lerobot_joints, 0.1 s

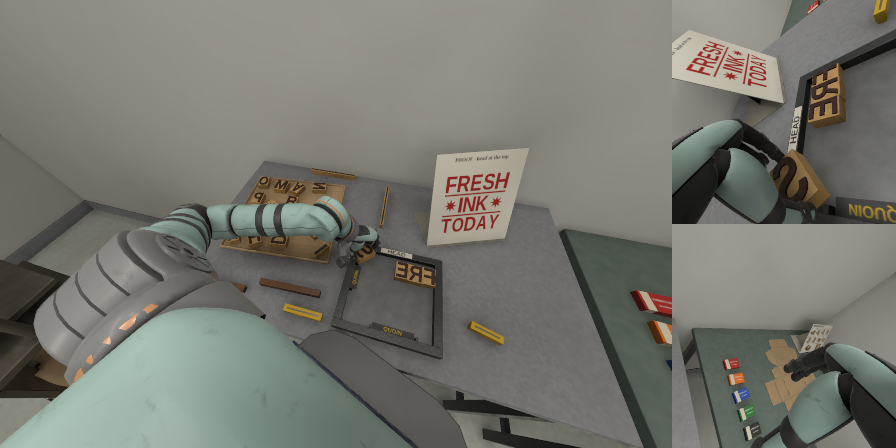R joints 154 79 -109 95 -128 131 -154, 398 -304 1460, 0 0 -100, 77 -64 0, 81, tips 13 -10 103, 18 89 104, 3 90 105. L joints 21 55 -39 131 57 -80 57, 367 174 952, 0 0 -100, -87 49 0, 29, tips 13 -11 104, 12 -68 105, 5 -38 53. Torso joints 348. Base. Head 35 50. Camera 72 45 1473, 50 37 -78, 58 -81 -2
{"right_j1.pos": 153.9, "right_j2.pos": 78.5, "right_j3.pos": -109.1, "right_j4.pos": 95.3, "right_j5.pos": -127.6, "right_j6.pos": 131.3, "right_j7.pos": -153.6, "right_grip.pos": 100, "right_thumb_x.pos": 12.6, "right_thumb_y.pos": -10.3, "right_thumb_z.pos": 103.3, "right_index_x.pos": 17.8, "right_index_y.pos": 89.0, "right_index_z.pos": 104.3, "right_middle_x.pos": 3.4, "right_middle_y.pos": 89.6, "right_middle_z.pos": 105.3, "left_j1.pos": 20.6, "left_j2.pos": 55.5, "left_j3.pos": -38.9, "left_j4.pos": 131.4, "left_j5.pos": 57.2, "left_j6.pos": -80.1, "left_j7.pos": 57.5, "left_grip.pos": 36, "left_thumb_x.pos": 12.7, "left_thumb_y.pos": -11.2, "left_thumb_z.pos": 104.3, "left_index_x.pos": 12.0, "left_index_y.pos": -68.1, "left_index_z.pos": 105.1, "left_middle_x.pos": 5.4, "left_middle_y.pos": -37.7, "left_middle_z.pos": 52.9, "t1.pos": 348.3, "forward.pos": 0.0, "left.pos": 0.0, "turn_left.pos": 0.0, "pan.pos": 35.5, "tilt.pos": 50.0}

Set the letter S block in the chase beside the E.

{"right_j1.pos": 153.9, "right_j2.pos": 78.5, "right_j3.pos": -109.1, "right_j4.pos": 95.2, "right_j5.pos": -127.6, "right_j6.pos": 131.3, "right_j7.pos": -153.6, "right_grip.pos": 100, "right_thumb_x.pos": 12.6, "right_thumb_y.pos": -10.3, "right_thumb_z.pos": 103.3, "right_index_x.pos": 17.8, "right_index_y.pos": 89.0, "right_index_z.pos": 104.3, "right_middle_x.pos": 3.4, "right_middle_y.pos": 89.6, "right_middle_z.pos": 105.3, "left_j1.pos": 21.3, "left_j2.pos": 49.6, "left_j3.pos": -40.3, "left_j4.pos": 131.5, "left_j5.pos": 53.0, "left_j6.pos": -90.6, "left_j7.pos": 70.5, "left_grip.pos": 17, "left_thumb_x.pos": 13.6, "left_thumb_y.pos": -28.5, "left_thumb_z.pos": 101.3, "left_index_x.pos": 13.8, "left_index_y.pos": -51.2, "left_index_z.pos": 102.3, "left_middle_x.pos": 5.4, "left_middle_y.pos": -37.8, "left_middle_z.pos": 52.8, "t1.pos": 348.3, "forward.pos": 0.0, "left.pos": 0.0, "turn_left.pos": 0.0, "pan.pos": 35.4, "tilt.pos": 50.0}
